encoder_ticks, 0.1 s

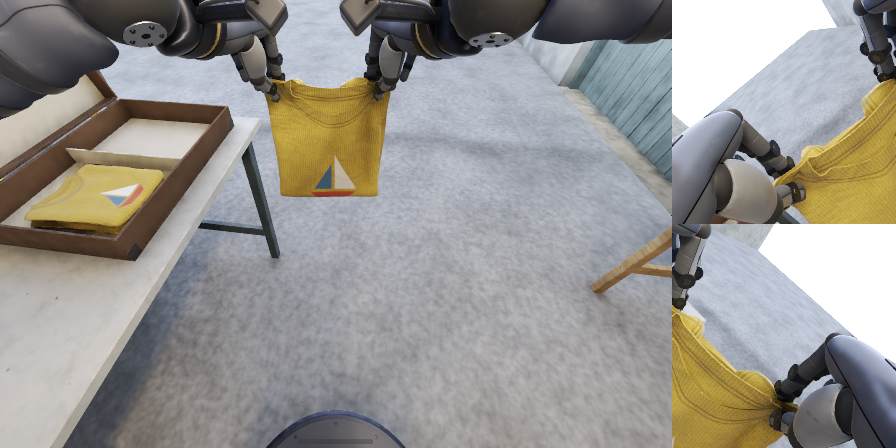R joints 137 36 -114 114 68 -53 79, 559 -59 307, 37 14 -92, 89 22 40, 4, tips 12 36 124, 22 53 126, 8 56 128, -13 47 122, -28 49 109. L joints 103 43 -73 116 60 -76 61, 557 91 307, 37 -14 -92, -89 23 -39, 2, tips 19 -35 125, 22 -53 126, 7 -51 126, -12 -48 122, -28 -49 109. Torso joints 556. Base. Head 0 49. Camera 128 0 485, 66 0 -75, 0 -100 0
3608,2455,754,3349,2821,1445,2948,4,12,36,124,22,53,126,8,56,128,-13,47,122,-28,49,109,3222,2542,1217,3370,2726,1183,2743,2,19,-35,125,22,-53,126,7,-51,126,-12,-48,122,-28,-49,109,556,0,0,2048,2047,2602

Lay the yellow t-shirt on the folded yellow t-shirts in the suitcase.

3607,2453,754,3348,2821,1444,2949,0,21,76,102,18,26,114,5,38,118,-13,48,122,-28,49,109,3229,2549,1209,3372,2730,1191,2743,0,21,-77,101,18,-25,112,5,-38,119,-12,-48,122,-28,-49,109,556,0,0,2036,2047,2602
